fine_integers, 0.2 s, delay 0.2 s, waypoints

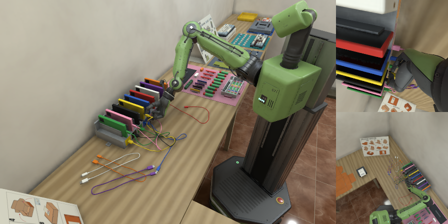R 553 -358 88, 100 6 -5, -5 6 -100, 2, tips 19 33 107, 19 55 109, 7 45 62, -10 43 55. Base. Camera 895 421 789, -40 -66 -63, -84 54 -2
55254,-35757,8766,-12288,12279,-10943,204,1869,3324,10735,1895,5525,10894,666,4531,6208,-1006,4309,5522,0,0,0

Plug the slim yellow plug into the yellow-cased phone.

56421,-35358,8691,-12725,12511,-10880,55,1885,4179,10232,2056,4683,10355,664,4534,6200,-1004,4296,5651,5,0,-7
